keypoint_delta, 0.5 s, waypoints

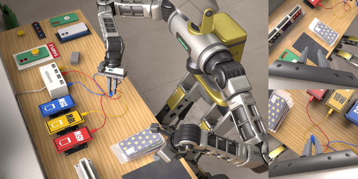R -127 1110 1040, -9 94 -33, -96 1 28, 11. L 56 1041 682, -37 88 29, 61 0 79, 32. Base. Camera 1965, -2 73 69, 100 3 0

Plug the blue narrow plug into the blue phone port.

R429510528446500518478500530 L500500499497500498502500506 B500500500
